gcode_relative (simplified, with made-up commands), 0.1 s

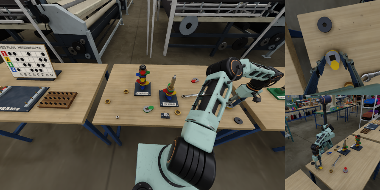R 423 -499 878, -1 1 -100, -12 99 1, 55. Base. Camera -4 138 1487, 62 3 -78, 5 -100 0

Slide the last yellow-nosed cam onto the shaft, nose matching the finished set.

G91 G1 X2.1 Y10.9 Z9.5 A0.2 B0.0 C4.9 S50.6
